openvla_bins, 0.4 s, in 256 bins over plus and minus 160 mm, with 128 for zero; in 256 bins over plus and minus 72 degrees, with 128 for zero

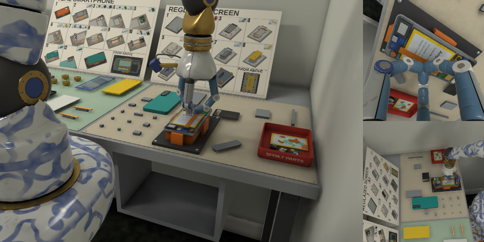R 29 -19 673, -3 91 42, 35 -39 85, 0, tips 0 -7 134, 6 4 134, -7 3 133. Base. Camera 324, 3 -91 -42

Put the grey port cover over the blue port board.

128 126 127 128 128 128 0 128 128 128 129 129 127 128 128 128 128 128 128
